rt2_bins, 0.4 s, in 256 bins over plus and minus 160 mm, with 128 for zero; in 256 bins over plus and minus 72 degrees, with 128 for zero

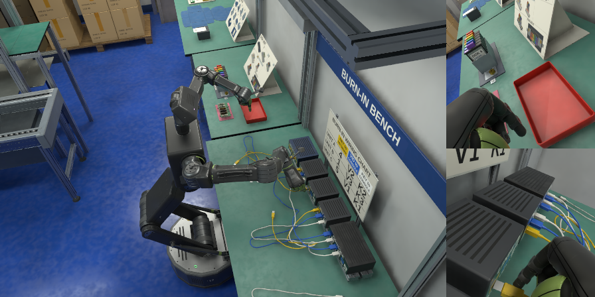R 567 -208 78, 34 -7 -94, 8 -99 10, 2, tips 15 35 124, 16 59 126, 7 45 63, -10 43 56, -22 42 51. L 429 402 172, 17 1 -99, 0 -100 -1, 11, tips 15 -28 125, 15 -66 125, 6 -43 74, -10 -40 66, -21 -39 60. Base. Camera 85 -1245 1498, 7 71 -70, 98 -17 -8

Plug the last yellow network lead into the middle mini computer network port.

0 128 128 128 128 128 128 254 129 135 125 129 121 125 128 128 128 128 128 128 128 128 128 128 128 128 128 128 128 225 128 128 128 128 128 128 128 128 128 128 128 128 128 128 128 128 128 128
